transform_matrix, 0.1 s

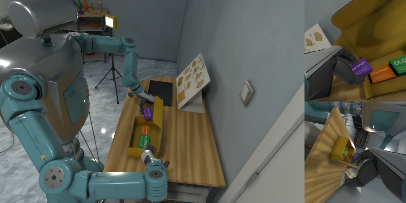R 555 -242 176, 54 63 -56, -76 65 -1, 60, tips 15 9 124, 21 84 125, 4 84 125. L 482 95 114, 5 -20 -98, -97 -22 0, 43, tips 15 -15 125, 21 -73 126, 5 -73 126. Base. Camera 493 -697 818, 1 79 -62, 99 7 9
right matrix: -0.356 -0.761 0.542 0.555 -0.433 0.649 0.626 -0.242 -0.828 -0.012 -0.560 0.176; gripper: 0.060; thumb: 0.015 0.009 0.124; index: 0.021 0.084 0.125; middle: 0.004 0.084 0.125
left matrix: 0.218 -0.975 0.048 0.482 -0.955 -0.223 -0.195 0.095 0.201 -0.004 -0.980 0.114; gripper: 0.043; thumb: 0.015 -0.015 0.125; index: 0.021 -0.073 0.126; middle: 0.005 -0.073 0.126
base: 0.000 0.000 0.000

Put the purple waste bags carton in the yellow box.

right index: 0.021 0.085 0.125
left matrix: 0.067 -0.998 0.012 0.481 -0.975 -0.068 -0.211 0.054 0.211 0.002 -0.977 0.113; gripper: 0.028; thumb: 0.016 -0.026 0.123; index: 0.021 -0.066 0.124; middle: 0.005 -0.067 0.124
